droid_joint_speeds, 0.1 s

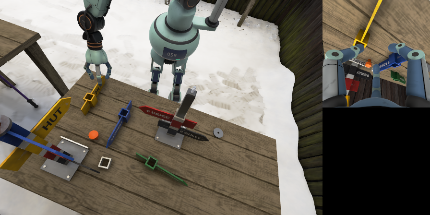R joints 55 38 111 -121 -25 -5, 327 -390 140, 33 -2 -94, 22 97 5, 60, tips 0 -38 146, 33 19 147, -33 19 147. Torso joints 276. Base. Camera 812 -154 727, -51 11 -86, -1 99 13

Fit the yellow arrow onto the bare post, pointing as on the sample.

[0.04, 0.22, -0.11, 0.25, 0.18, -0.41, 0.58, 0.000, 0.000, 0.000, 0.000, 0.000, 0.000, 0.000, 0.000, 0.000, 0.000, 0.000, 0.000, 0.00]
